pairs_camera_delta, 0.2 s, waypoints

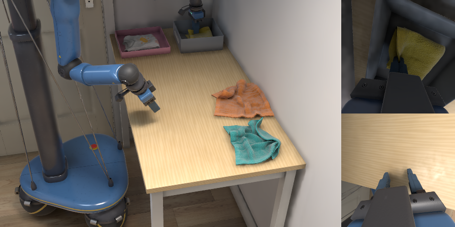R -71 -39 1751, 34 45 83, 47 68 -56, 50. L 133 -439 2352, 2 77 64, 33 60 -73, 4. Base. Camera 1093, 0 -80 -60

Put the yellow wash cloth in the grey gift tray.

R: position x=+0 y=+0 z=+0 | L: position x=+0 y=+0 z=+0 grip=+1 | base forward=+0 left=+0 turn_left=+0.0
